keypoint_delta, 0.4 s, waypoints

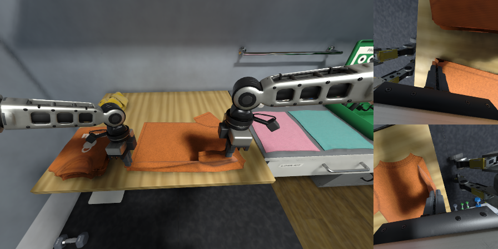R 137 363 250, 0 100 -8, -2 -8 -100, 2. L -226 456 270, 0 98 -19, 2 19 98, 4. Base. Head -2 43. Camera 1356, 0 69 73, 100 0 0

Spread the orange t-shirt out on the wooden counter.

R499521438500499495500500504 L500502465500500525500506533 B499500500 E499499
